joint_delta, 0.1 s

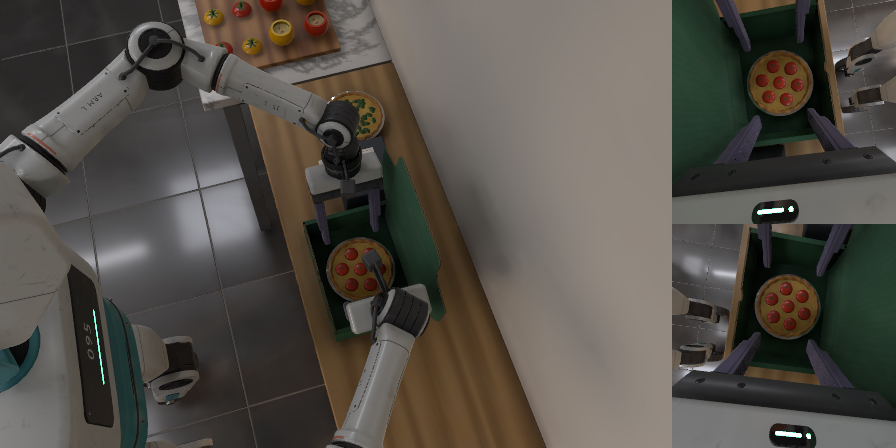R joints 91 11 -105 65 -69 62 -42, 552 25 905, 0 34 -94, 100 -1 0, 86. L joints 93 38 -107 75 -66 65 -61, 552 175 904, 0 -34 -94, -100 1 0, 87. Torso joints 386. Base. Camera 404 -228 1962, 11 37 -92, 96 -28 0

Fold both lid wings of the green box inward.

R537524517528513533510493 L543516511518502546516492
